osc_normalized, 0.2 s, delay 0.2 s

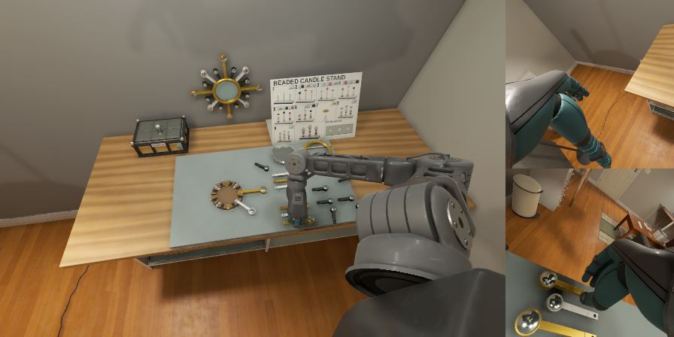R 167 -435 60, 1 1 -100, -36 93 0, 16, tips 15 31 124, 24 62 125, 6 62 125, -10 40 66. L 548 119 442, 0 0 -100, -100 0 0, 96, tips 15 12 123, 21 -106 124, 4 -106 125, -13 -107 122. Base. Head -68 54. Camera 188 -68 816, 22 -55 -81, -93 -38 0

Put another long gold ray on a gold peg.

[-0.006, 0.000, -0.001, 0.001, 0.000, 0.034, 0.66, 0.000, 0.000, 0.000, 0.000, 0.000, 0.000, 0.000, 0.000, 0.000, 0.000, 0.000, 0.000, 0.000, 0.000, 0.000, 0.000, 0.000, 0.000, -1.00, 0.000, 0.000, 0.000, 0.000, 0.000, 0.000, 0.000, 0.000, 0.000, 0.000, 0.000, 0.000, 0.000, 0.000, 0.000, 0.000, 0.000]
